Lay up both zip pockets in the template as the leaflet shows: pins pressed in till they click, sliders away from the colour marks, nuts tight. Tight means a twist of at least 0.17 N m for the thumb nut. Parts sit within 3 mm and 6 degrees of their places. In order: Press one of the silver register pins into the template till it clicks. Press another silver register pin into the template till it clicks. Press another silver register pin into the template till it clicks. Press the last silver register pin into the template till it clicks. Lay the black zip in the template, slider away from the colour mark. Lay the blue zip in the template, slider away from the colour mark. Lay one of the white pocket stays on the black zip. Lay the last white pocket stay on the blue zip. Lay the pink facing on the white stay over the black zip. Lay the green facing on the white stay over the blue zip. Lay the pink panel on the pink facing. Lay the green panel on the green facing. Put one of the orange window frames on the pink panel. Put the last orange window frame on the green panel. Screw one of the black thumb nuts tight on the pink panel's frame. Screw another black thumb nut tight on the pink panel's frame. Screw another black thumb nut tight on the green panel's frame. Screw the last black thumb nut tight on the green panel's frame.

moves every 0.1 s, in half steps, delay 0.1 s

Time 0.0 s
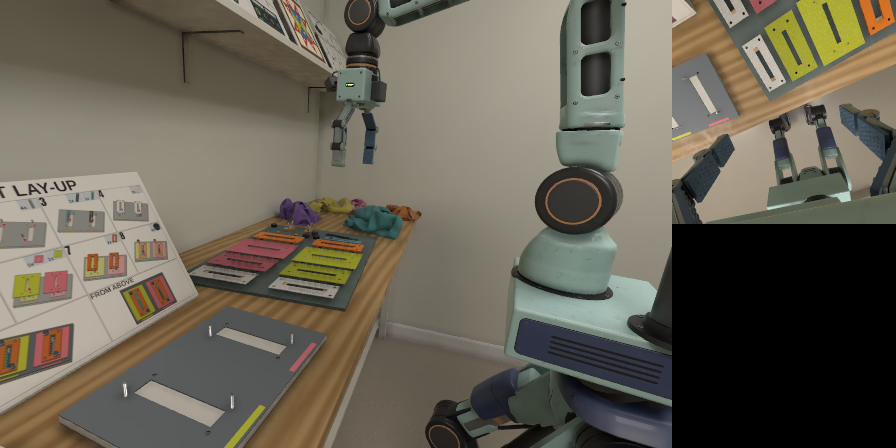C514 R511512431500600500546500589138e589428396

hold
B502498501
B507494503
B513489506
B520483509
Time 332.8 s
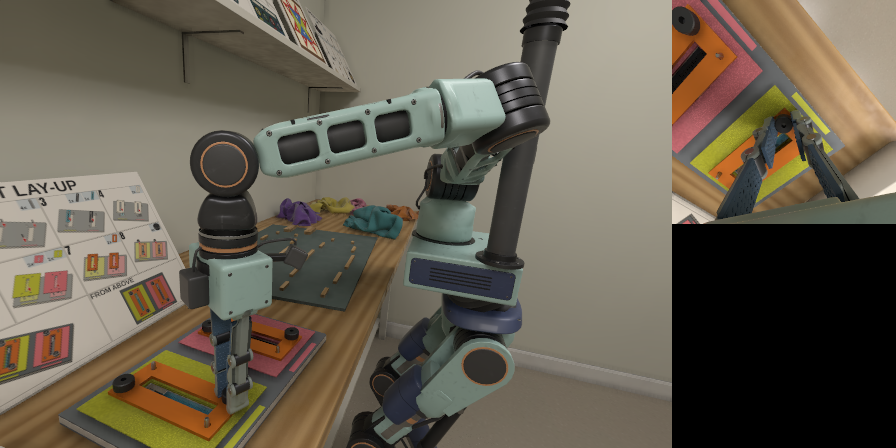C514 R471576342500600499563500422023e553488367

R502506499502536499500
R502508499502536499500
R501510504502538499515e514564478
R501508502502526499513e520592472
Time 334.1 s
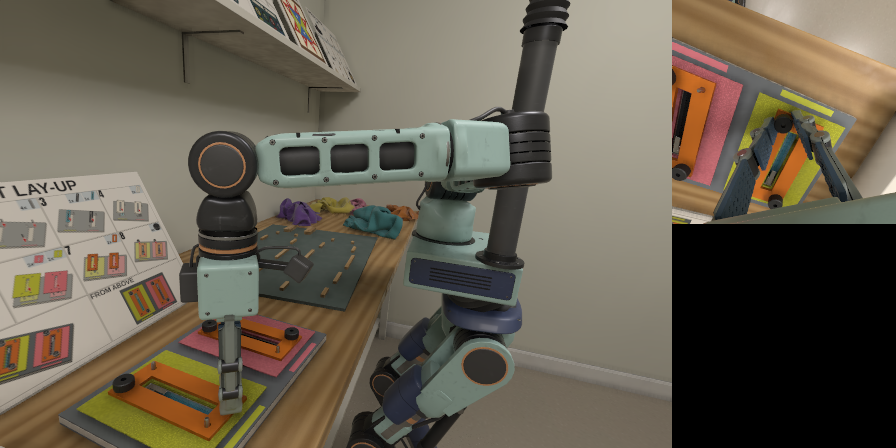C514 R471576342499600499528500404034e556500363

R501508502501396497500e499492503
R502510499501402497482e497490503
R503508501499438498500e496494501
R502508499499478498500
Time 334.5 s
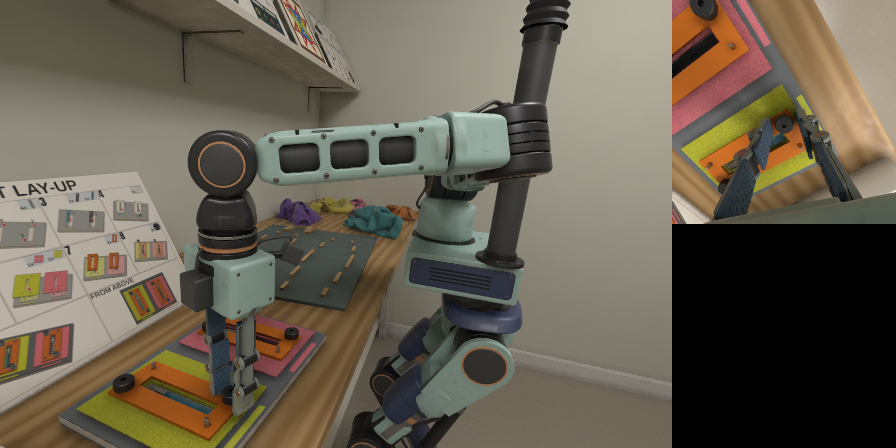C514 R471576342499600500583501444036e555497364

hold
R500508500
hold
R500508500500498500494
hold
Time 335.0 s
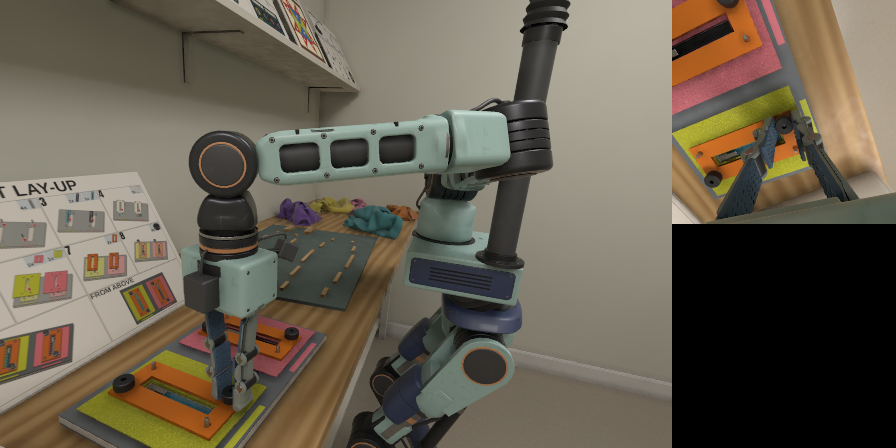C514 R471576342500600500588500452023e555497364

hold
hold
hold
R500508500502542499500
R500508500502588499500e499518496
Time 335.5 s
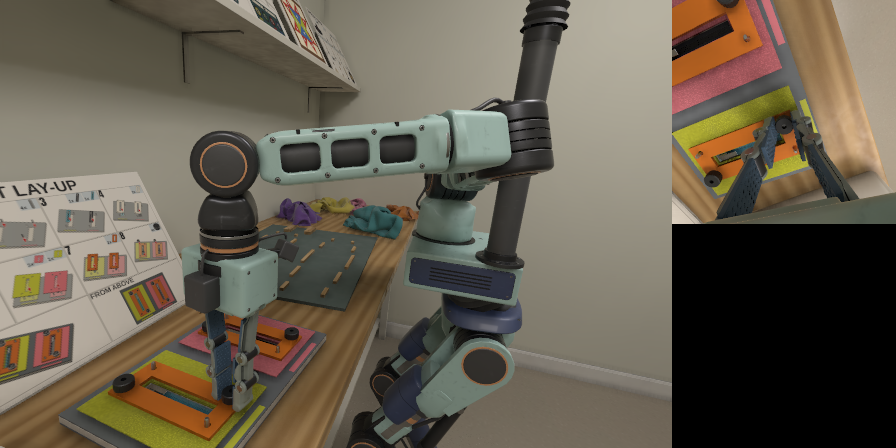C514 R471576342499600500586500449023e556497364

R499508498502610499500e499520496
R500508500502602499500e497518497
R500508500502566499500
hold
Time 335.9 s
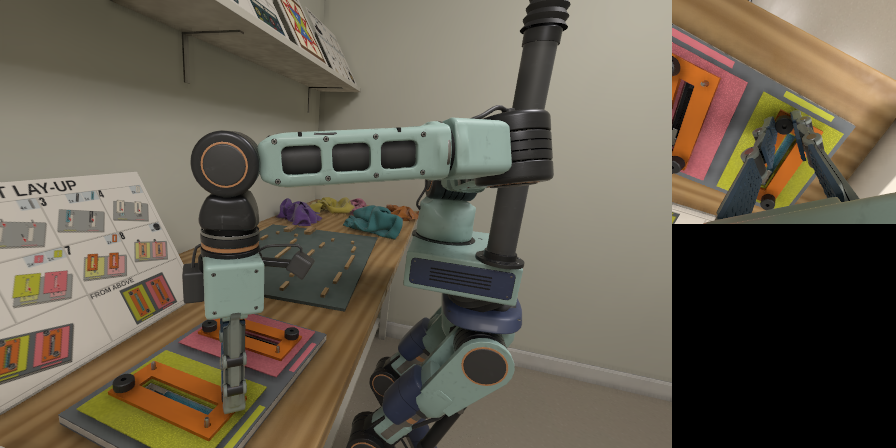C514 R471576342499600499532499405023e556500363

R498508501502506499500
hold
hold
R498508501502502499515
R498508501502500499510
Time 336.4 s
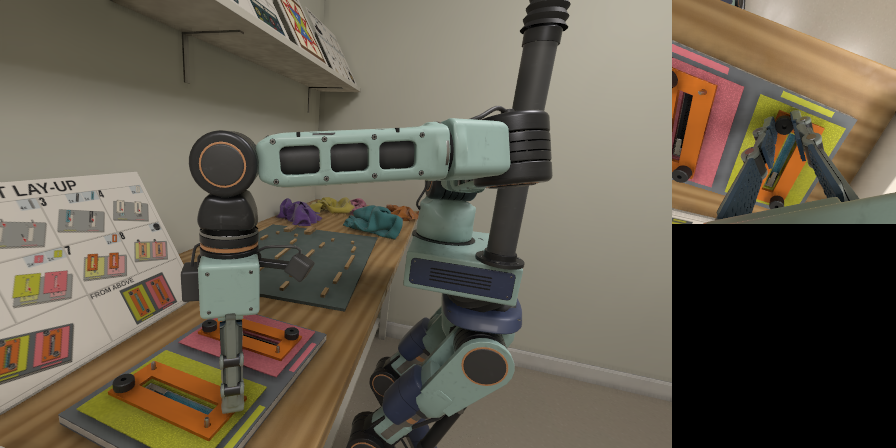C514 R471576342500600499528499404023e556500363

hold
hold
R498506501
R498494501e497504499
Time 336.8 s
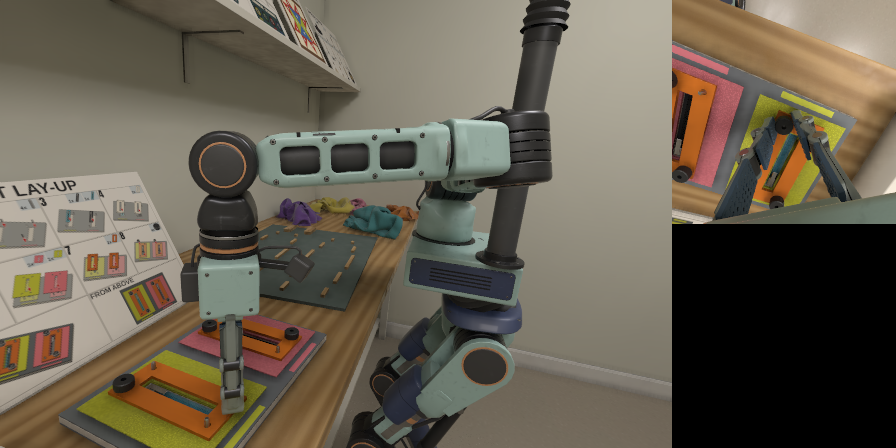C514 R471576342500600500528500404031e556500363

R496474501500500500540e500500500
R498446501500500500540e498496501
R499430504500500500540e496492501
R492422513500500500540e491478505
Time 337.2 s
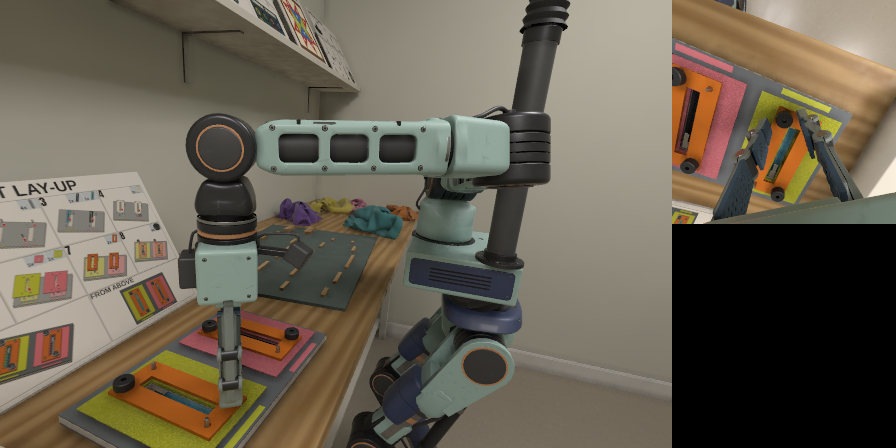C514 R471570342500600500527500404046e556500363

R486420526500500500540e484466510
R477430546502500499540e477464512
R470442556501500497540e473466515
R473456551499500498537e475474513
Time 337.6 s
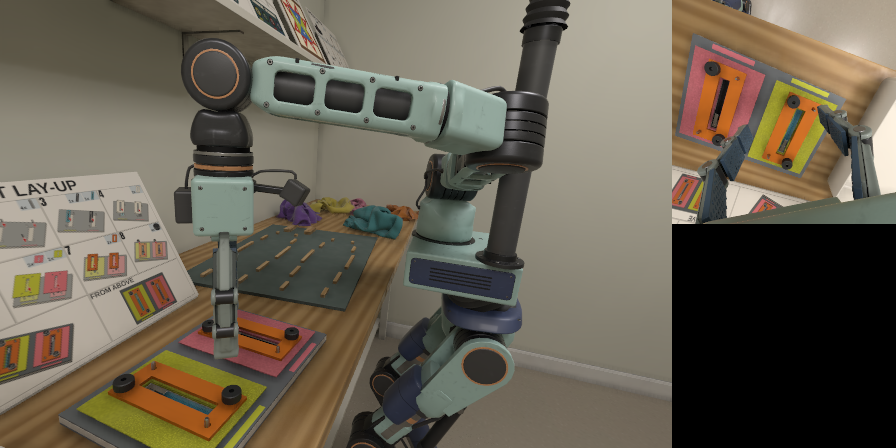C514 R468553348500600500527500404101e553494365

R480470541
R490486520
hold
hold
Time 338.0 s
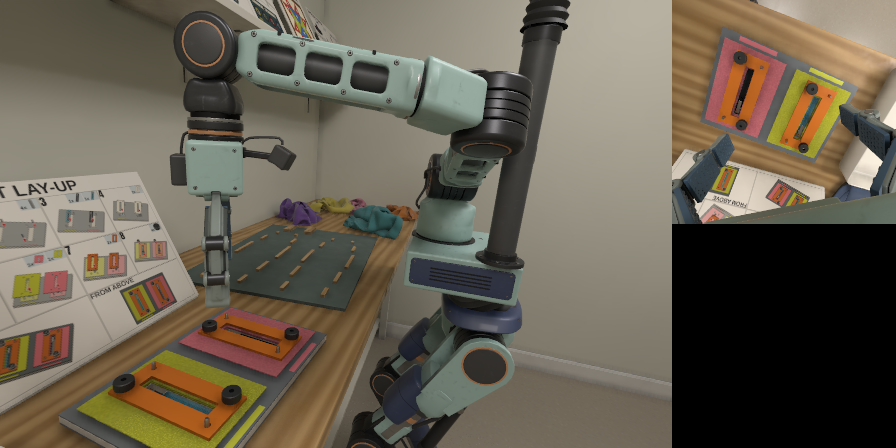C514 R464546357500600499527499404138e549489367

R500500500
R500500500
hold
hold
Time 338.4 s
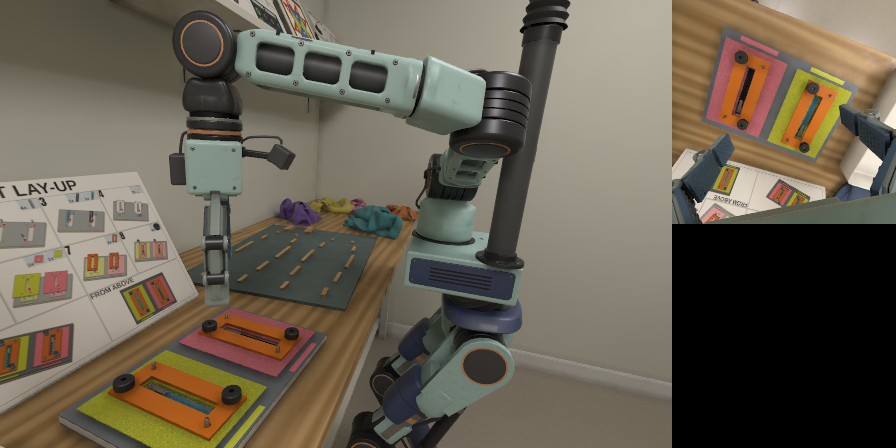C514 R464546357500600500527500404138e549490367

hold
hold
hold
hold
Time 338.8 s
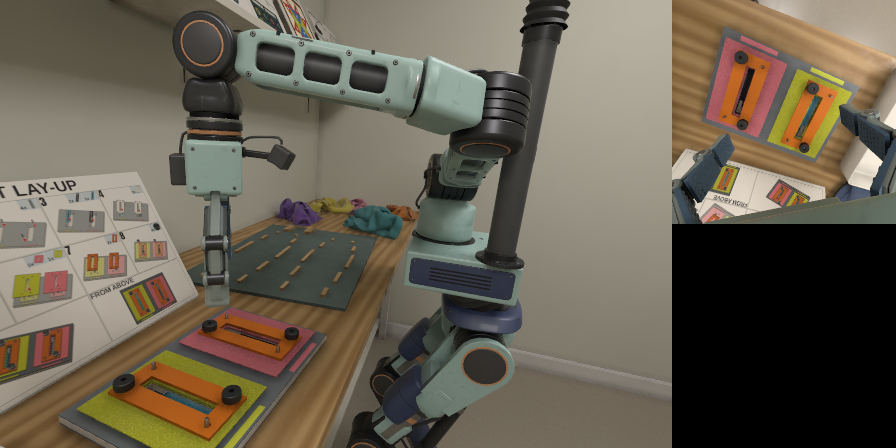C514 R464546357500600500527500404138e549490367

hold
hold
hold
hold
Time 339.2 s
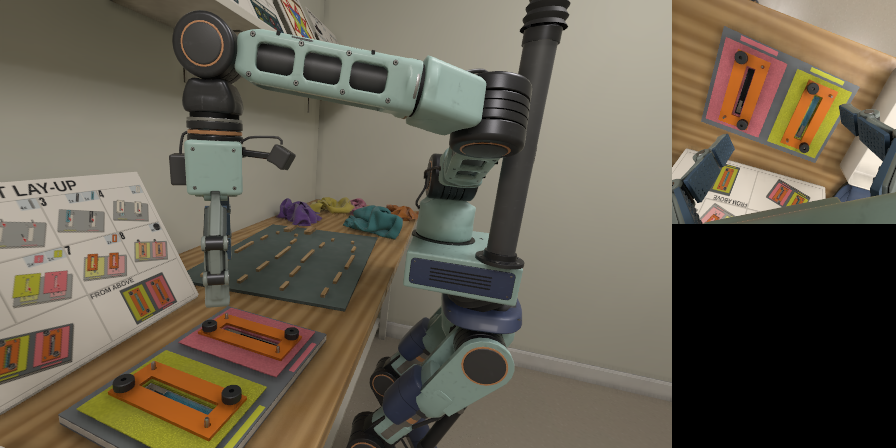C514 R464546357500600500527500404138e549490367

done
